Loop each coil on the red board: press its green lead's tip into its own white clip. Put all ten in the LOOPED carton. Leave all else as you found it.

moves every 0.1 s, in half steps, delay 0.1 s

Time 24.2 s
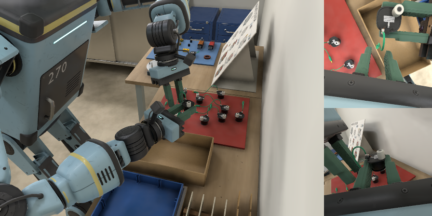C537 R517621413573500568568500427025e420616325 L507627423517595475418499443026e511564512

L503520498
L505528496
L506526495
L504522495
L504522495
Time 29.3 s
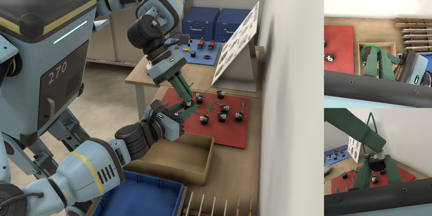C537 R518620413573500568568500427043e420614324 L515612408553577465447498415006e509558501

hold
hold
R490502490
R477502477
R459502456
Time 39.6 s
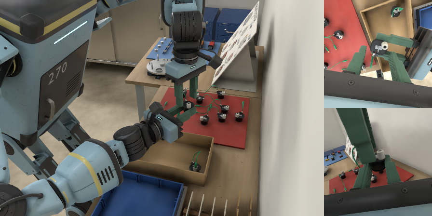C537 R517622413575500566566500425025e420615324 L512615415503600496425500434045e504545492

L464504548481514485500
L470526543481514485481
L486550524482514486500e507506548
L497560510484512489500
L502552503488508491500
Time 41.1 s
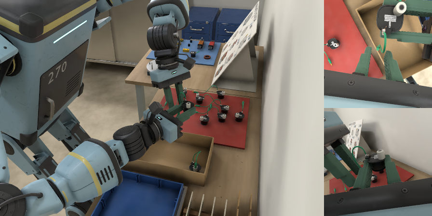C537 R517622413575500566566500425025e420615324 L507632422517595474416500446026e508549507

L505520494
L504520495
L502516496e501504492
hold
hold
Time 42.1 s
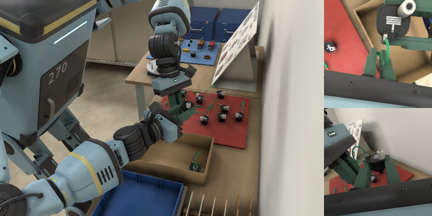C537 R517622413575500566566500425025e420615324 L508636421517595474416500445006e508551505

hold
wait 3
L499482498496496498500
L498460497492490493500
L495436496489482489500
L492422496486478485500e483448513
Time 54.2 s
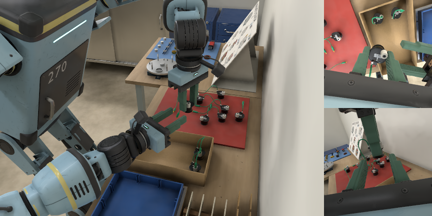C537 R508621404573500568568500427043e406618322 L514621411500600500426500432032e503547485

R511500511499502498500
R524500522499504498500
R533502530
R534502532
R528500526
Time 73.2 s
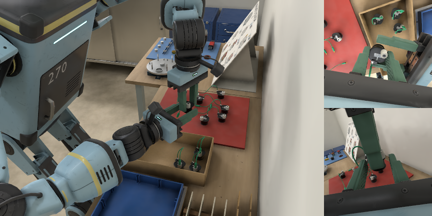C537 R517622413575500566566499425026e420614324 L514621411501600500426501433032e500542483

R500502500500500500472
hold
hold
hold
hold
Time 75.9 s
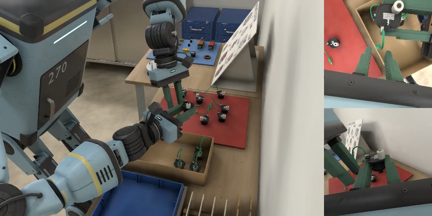C537 R517622413575500566566499425025e420614324 L506629423517595474416500445026e502535503

L508520494
L508524494
L505520494
L504518495
L504518495
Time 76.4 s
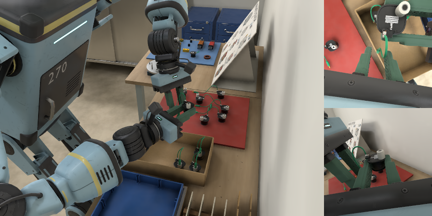C537 R517622412575500566566499425025e420614324 L508635422517595474416500445026e503539500

hold
L502504499
hold
L498500501500500500474
hold
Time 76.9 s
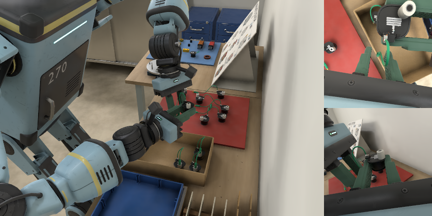C537 R517622412575500566566499425025e420614324 L508636421517595474416500445020e504540499

L500500500
hold
hold
hold
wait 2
L499482498496494498500e491480502
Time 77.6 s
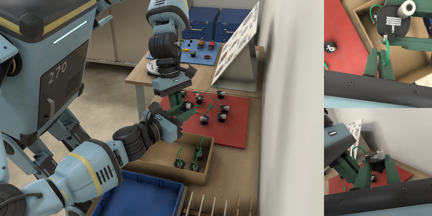C537 R517622413575500566566499425025e420614324 L508636421517595474417500445006e504540499

L496460498492488493500e486468508
L494436495489484489500e489472521
L494420495485478487500e486470528
L495412494483474485500
L497414490482474483500
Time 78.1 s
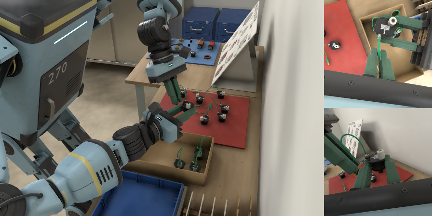C537 R517622413575500566566499425025e420614324 L507616420534588467429501430006e499531504

L507430477482476483500
L520452464483478485500
L531476456487480487500e491494459
L536494455490484490500e497506454
L524508466492490493500e503512465
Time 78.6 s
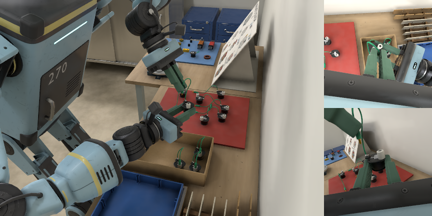C537 R517622412575500566566499425025e420614324 L513608409551579464443499418006e496527497

L514514482496496495500e503512478
L505512494498498497500
L502506499
hold
hold
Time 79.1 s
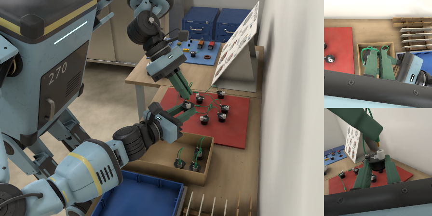C537 R517622413575500566566499425025e420614324 L514610408553577464444499417006e496529494

L501506502
L504512502
L502512503
L501512502
L500518500
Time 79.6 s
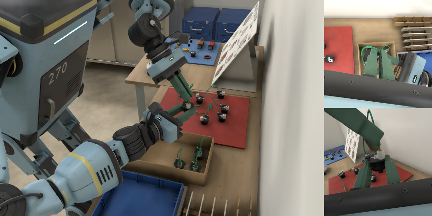C537 R517622413575500566566499425025e420614324 L515612408553577464444499417006e497530494

L500528500
L500536500
L500540503e506516485
L500534503e505514486
hold
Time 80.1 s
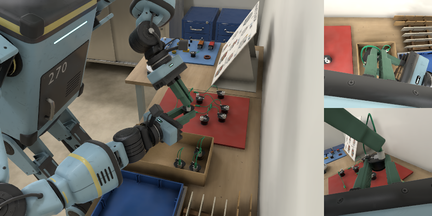C537 R517624412575502566566500425025e420614324 L515616408554576463444498417006e498533492

L498514504
L500500503
L500488503
L498482501
L498486501
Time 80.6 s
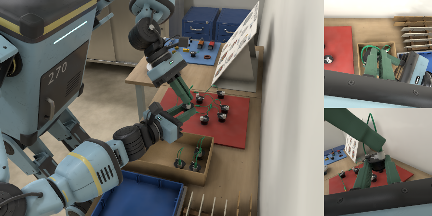C537 R517621413575500566566499425025e420614324 L515613408553577464444499417006e498531494

hold
hold
hold
R500510497501500502518
hold
hold
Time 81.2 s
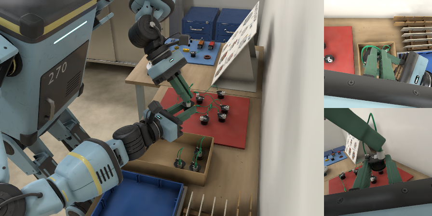C537 R517622412575499566566499425043e419616324 L515612408552577464444499417006e498530494

hold
R491502495
R478502482
R462502464
R446502443
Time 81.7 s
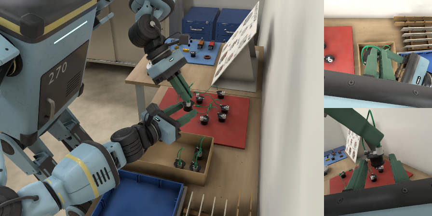C537 R514622410575500566566499425043e413616322 L515612408552577464444499417006e498530494

R445500429 L499508498
R451502424 L495520496500502500500e501506489
R460502422501498502500 L492530496500504500500
R462500418e421510505 L485552494500506500500
R462500415e428500502 L481580492500506500500
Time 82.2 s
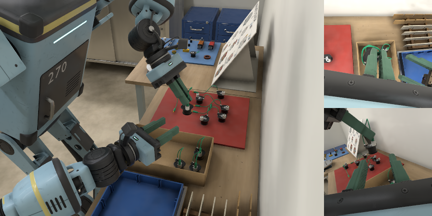C537 R499622388574500567567500426043e387622322 L513619407551577462442499418006e499534491

R468500429e444498503 L485602491500506500500
R477500447502498499500e462498504 L491610492500506500500
R488500471 L499606496
L506592498e513576475
L507570500e511564489
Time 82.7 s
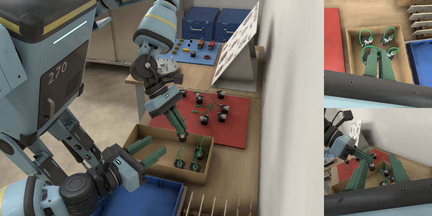C537 R494622376574500568568500426043e378621323 L511647406550577461439499420006e504554483

L504548499e512558503
L503534500e509546505
L500528500500500500510e504532499
L500516500e502516499
hold
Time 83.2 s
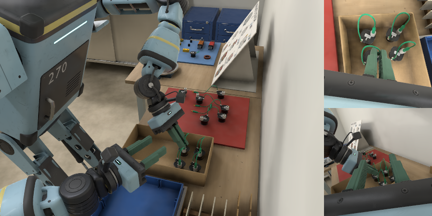C537 R494622376574500568568500426043e378622323 L512656405550577461439499421014e506565483

hold
hold
hold
L491486507
L479470516
L473458521500502500500
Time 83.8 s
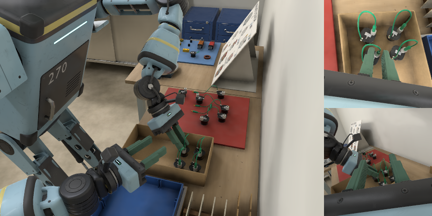C537 R494622376574500568568500426043e378622323 L510653407550577460439499421016e507563485

R500500500 L473454524501506502525
L485456527504518502500e500448536
L499462531508532504500e498442550
L509468538512548506500e501448577
Re500500500 L515474546515560506500e495446582
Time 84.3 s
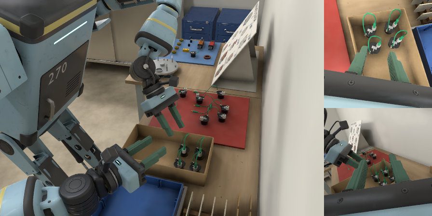C537 R494622376574499568568500426043e378621323 L507643414541580456426501433041e507550498

L518484549516564505500
L518488549515562503500
L514494537512548503500
L511496524508532501500e473452478
L509500518506522498500e494490502
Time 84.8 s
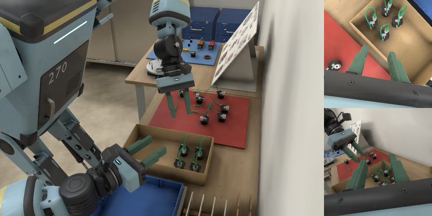C537 R494622376574499568568500426043e378622323 L511639426512587453402503481041e500532502

L507502519506520498500e505506519
L507502519507520500500
L506500518506520501500
L506502521507524500500
L513504533510536500500e530578585
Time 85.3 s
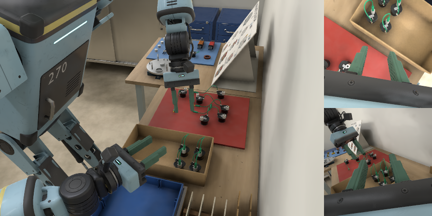C537 R494622376574500568568500426043e378622323 L513640432504590456400504500041e503538512

L517504542512546499500e526590593
L518506552514552499500e516586576
L518506557517560499500e509572554
L521504557516564498500e505548529
L522504554515560496500e501520512
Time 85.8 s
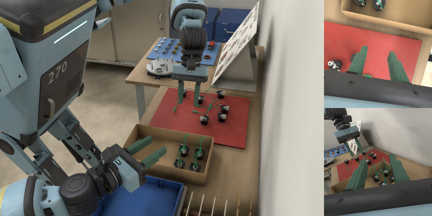C537 R494622376574500568568500426043e378622323 L519640445485595471413502550041e508558530

L519504554511560491500e499506508
L521504560509566485500e497504515
L524506567508572481500e494502522
L527504568508574481500e493498523
L525504569508576481500e491498527
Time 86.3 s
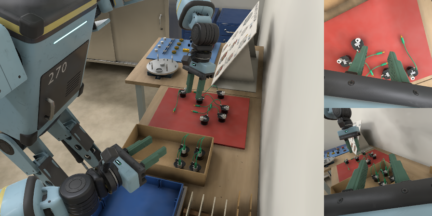C537 R494622376574500568568500426043e378622323 L524641460485598487454504588041e506559535

L525504569507576480500e487496535
L524512564505572481500e487502535
L522524558506564485500e489508531
L517536545506550488500
L510542525504530492500
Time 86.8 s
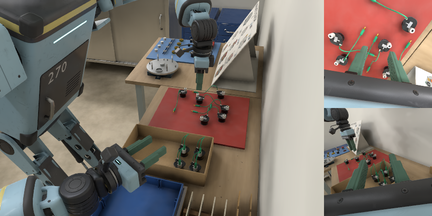C537 R494622376574500568568500426043e378622323 L531645477497600499517501598041e504560543

L503534510502512496500
L500518503
hold
L500500500500500500500
hold
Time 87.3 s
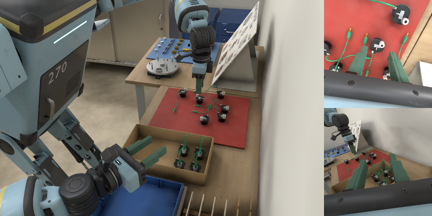C537 R494622376574500568568500426043e378622323 L532651480500600500527500596041e504563543

hold
L500510497500504500500
L500522497500508500500
L500528497
L502528499499504498500
L502528499e501524504
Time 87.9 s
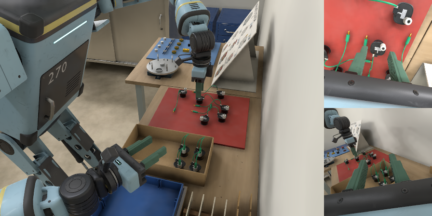C537 R494622376574500568568500426043e378622323 L532657479500600500531500595041e505566542

L500528500e501528502
L501528502
L502522499500500500460
L500516500
hold
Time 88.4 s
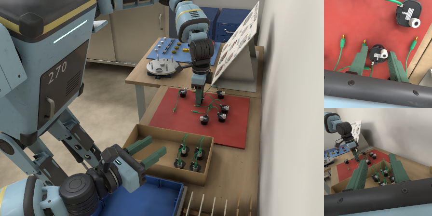C537 R494622376574500568568500426043e378621323 L532663479500600500531500595033e505571541

hold
L500498500
L500482500
L500460500
L500432500
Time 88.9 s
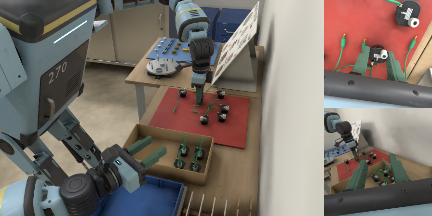C537 R494622376574500568568500426043e378622323 L532657479500600500531500595033e505569543

L499414498498498501500
L497408490498488501500e490454510
L493416478501474502500e497452492
L489432456501454502500
L485450438500434500500
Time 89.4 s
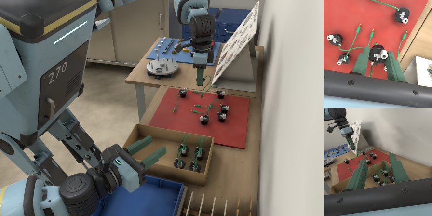C537 R494622376574500568568500426043e378622323 L531637474500600500512500599033e503558543

L483468429500424500500e516476445
L484478427498420501500e515474438
L483482425498418501500
L479486427500416500500
L481482426500418500500e507478434
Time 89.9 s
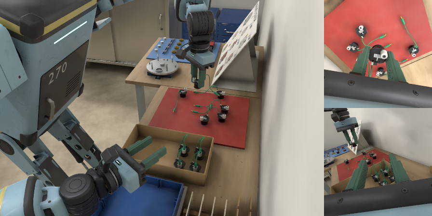C537 R494622376574500568568500426043e378622323 L526630454500600500441500580033e507552526

L482484428498418501500e504478434
L482484428498418501500e501482433
R501500502 L481486426498418501500e497486431
R508498517 L483482425499418498500e492480428
R518500537 L481484426500418500500e491484429
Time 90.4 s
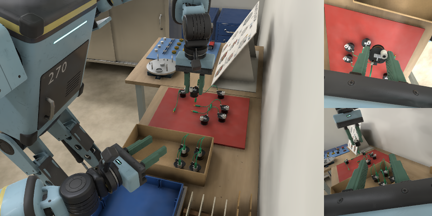C537 R494622377574500568568500426043e379622323 L520626434500600500401500516032e507547507

R530498562 L482484428498418501500
R541498582 L483484429498418501500
R544496590 L484484434498424501500
R542496587497500500500 L484486439500432500500
R531498570 L487490454499448498500
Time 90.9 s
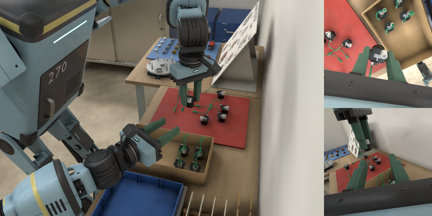C537 R505622398574500568568500426043e398621322 L515622416500600500416500446032e503545489

R521498547 L493492468499464498500e480482465
R511500524 L498496484498480501500
R503500508
L500500500500500500500
hold
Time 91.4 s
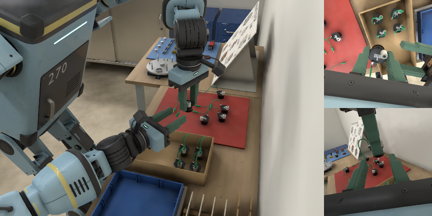C537 R508621405574500567567499426043e406617321 L514621411500600499426499432032e501543484

hold
R513498510
R526498520
R535498529500498500500
R535500529
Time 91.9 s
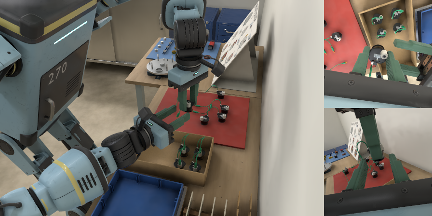C537 R514621409573500568568499427043e413616322 L514621411500600500426500433032e501543484

R527500525
R519500518
R510500510
hold
hold
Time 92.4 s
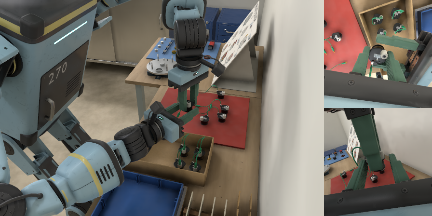C537 R517621413573500568568499427043e420615324 L514621411500600500426500433032e501543484

R500500500500500500460
R500500500500500500460
R500500500500500500461
hold
hold
